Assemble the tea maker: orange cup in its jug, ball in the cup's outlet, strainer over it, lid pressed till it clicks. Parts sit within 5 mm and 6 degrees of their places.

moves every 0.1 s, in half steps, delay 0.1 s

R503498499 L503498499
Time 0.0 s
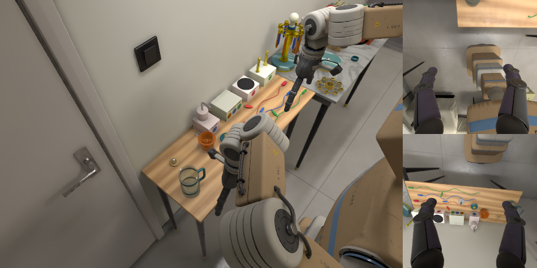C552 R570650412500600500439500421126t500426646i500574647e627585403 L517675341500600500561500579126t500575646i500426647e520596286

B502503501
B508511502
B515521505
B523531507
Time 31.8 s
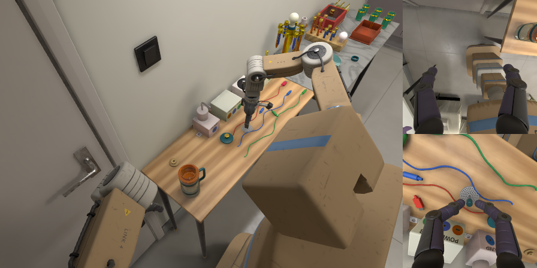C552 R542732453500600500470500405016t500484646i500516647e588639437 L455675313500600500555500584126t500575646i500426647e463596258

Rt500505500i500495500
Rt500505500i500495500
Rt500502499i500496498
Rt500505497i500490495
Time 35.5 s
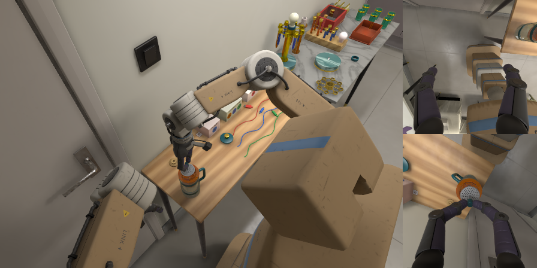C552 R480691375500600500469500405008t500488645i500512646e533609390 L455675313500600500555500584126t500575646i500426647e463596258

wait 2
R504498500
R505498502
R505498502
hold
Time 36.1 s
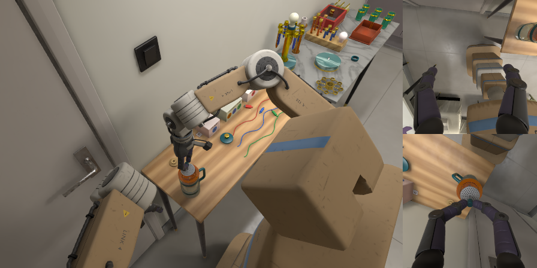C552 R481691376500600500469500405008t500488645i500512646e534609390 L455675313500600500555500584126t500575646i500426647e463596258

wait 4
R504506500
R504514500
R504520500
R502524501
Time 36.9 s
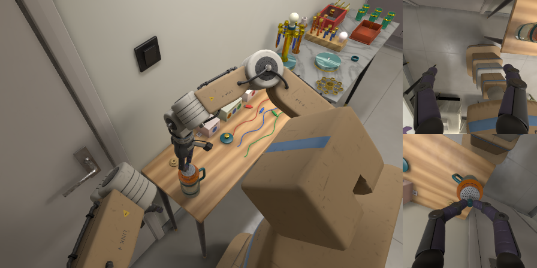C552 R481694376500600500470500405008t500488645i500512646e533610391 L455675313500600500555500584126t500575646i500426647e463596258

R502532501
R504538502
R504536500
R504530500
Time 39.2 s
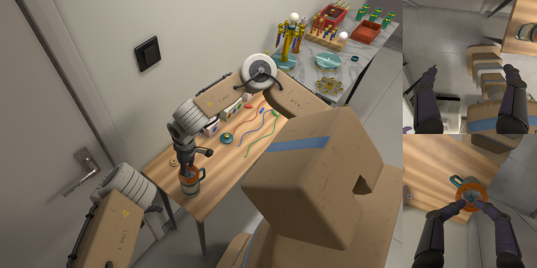C552 R483700379500600500469500405016t500484646i500516646e535613397 L455675313500600500555500584126t500575646i500426647e463596258

R553488586500506500500
R554514588500506500500
R554532588500508500500
R552546583501508498500
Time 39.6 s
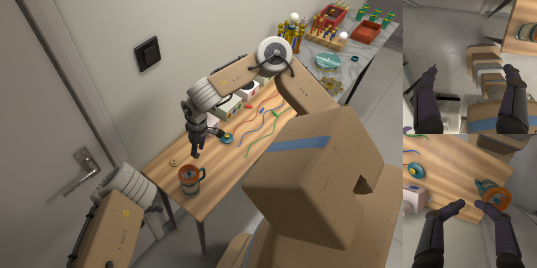C552 R493699397499600500465500406017t500483646i500516646e546612411 L455675313500600500555500584126t500575646i500426647e463596258

R549552580501508498500
R547554574500508500500
R549558575500510500500
R547558574502508501500e535550544
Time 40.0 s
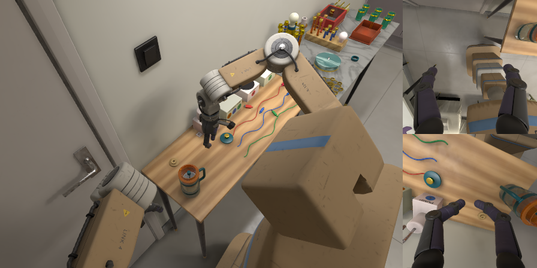C552 R503711414500600499459499409017t500483646i500516646e555620422 L455675313500600500555500584126t500575646i500426647e463596258

R546554573502508501500e534558542
R545548571e533552535
R541540565503506499500e530542527
R533530552e522534519
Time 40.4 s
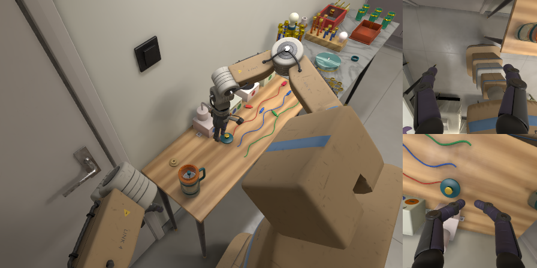C552 R512723430500600499455499411017t500483646i500516646e563630430 L455675313500600500555500584126t500575646i500426647e463596258

R527520541
R518510528
R510504516
R505500504
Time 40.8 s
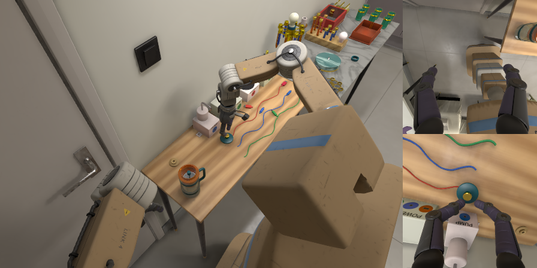C552 R517727438500600500454500411017t500483646i500516646e566634432 L455675313500600500555500584126t500575646i500426647e463596258

hold
R501496498
hold
hold
R502496496
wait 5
R498496495
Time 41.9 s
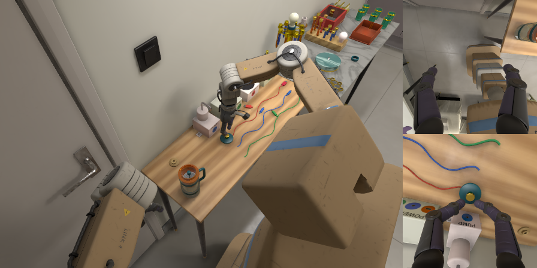C552 R518728439500600500454500411017t500483646i500516646e566634432 L455675313500600500555500584126t500575646i500426647e463596258

hold
hold
hold
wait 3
R501508498t500491500i500509500
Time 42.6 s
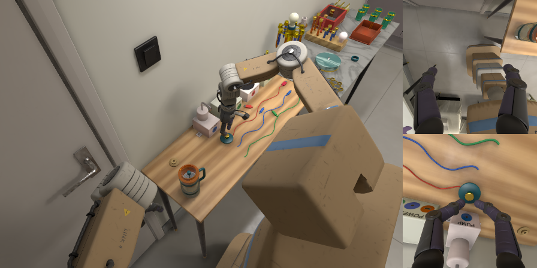C552 R517727438500600500454500411017t500483646i500516646e566634432 L455675313500600500555500584126t500575646i500426647e463596258

R503522499
R503534499
R503538499e492538503
R502530496
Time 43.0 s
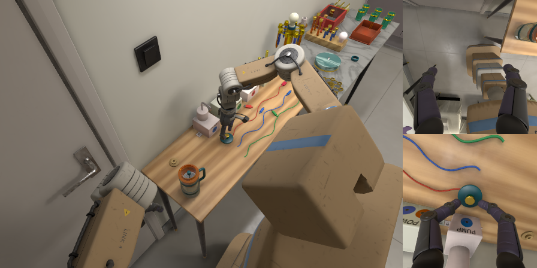C552 R518734438500600500454500411034t500474646i500525646e565639433 L455675313500600500555500584126t500575646i500426647e463596258

R502518496
R499506497
hold
hold
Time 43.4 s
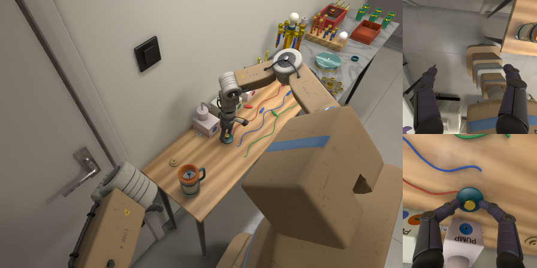C552 R517738438500600500454500411035t500474646i500525646e565641433 L455675313500600500555500584126t500575646i500426647e463596258

hold
Rt500511500i500489500
hold
Rt500510500i500489500
Rt500501499i500496498
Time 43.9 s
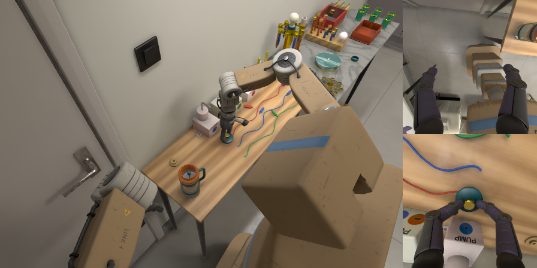C552 R517737438500600500454500411019t500482646i500517647e565641433 L455675313500600500555500584126t500575646i500426647e463597258

Rt500506496i500489494
Rt500513493i500481490
Ri500482492
Rt500515494i500481492
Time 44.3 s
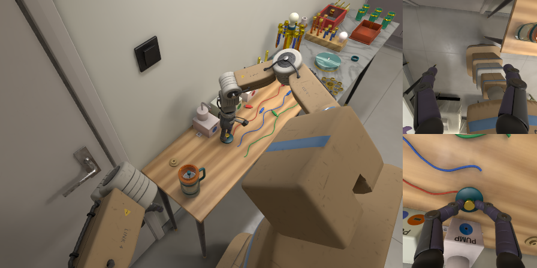C552 R517738438500600500454500411016t500482645i500515645e565641433 L455675313500600500555500584126t500575646i500426647e463597258

hold
hold
R502484496
R498472490
R486456472
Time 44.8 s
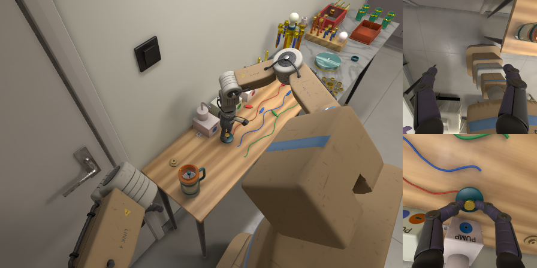C552 R517735438500600500454500411016t500483645i500515645e565640433 L455675313500600500555500584126t500575646i500426647e463597258

R473444453
R465434436
R460428429
R457424426e455444464
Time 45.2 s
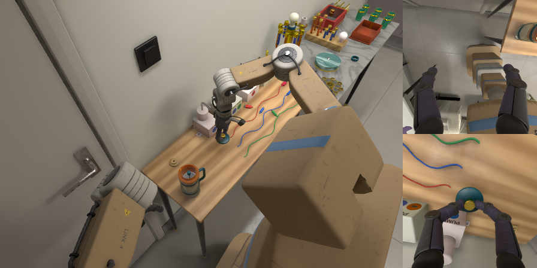C552 R510722426500600501454501411016t500483645i500515645e560633430 L455675313500600500555500584126t500575646i500426647e463597258

R458424424e455436458
R458424424e456438451
R458428424e457448450
R457432421e458450443
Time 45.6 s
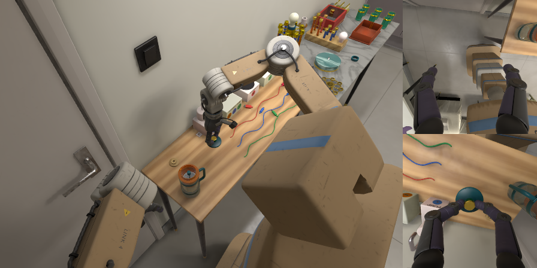C552 R501707410500600501454501411016t500483645i500515645e552620420 L455675313500600500555500584126t500575646i500426647e463596258

R454434418497500501500e456452436
R452444417e453466435
R451454414e449480433
R451474414e447492432
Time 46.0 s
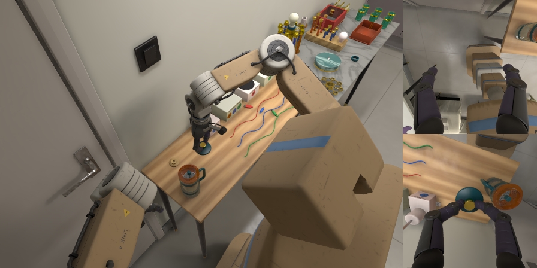C552 R490695393500600500453500412016t500483645i500515645e542611406 L455675313500600500555500584126t500575646i500426647e463596258

R456492418e451498434
R463504431e459500440
R473508448
R484508467
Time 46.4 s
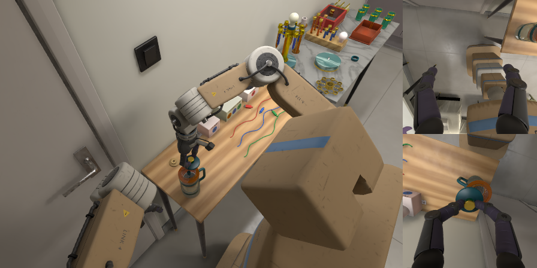C552 R482695378500600500453500411016t500483645i500515645e534611394 L455675313500600500555500584126t500575646i500426647e463596258

R491506481
R497502492
hold
hold
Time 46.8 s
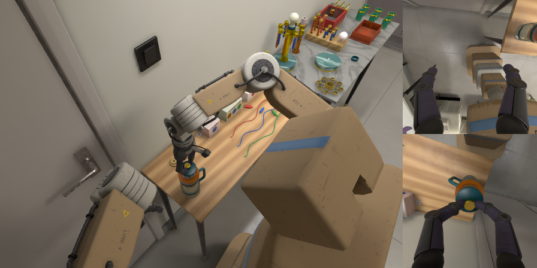C552 R480696376500600500454500411016t500483645i500515645e532612392 L455675313500600500555500584126t500575646i500426647e463596258

hold
R503498499
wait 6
R505498502
hold
hold
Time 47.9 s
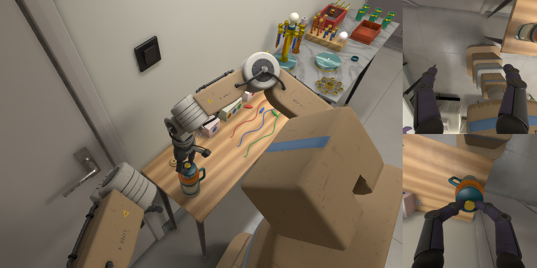C552 R481697376500600500454500411016t500483645i500515645e532612392 L455675313500600500555500584126t500575646i500426647e463596258

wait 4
R504504500
R504510500
R503516499
R503518499
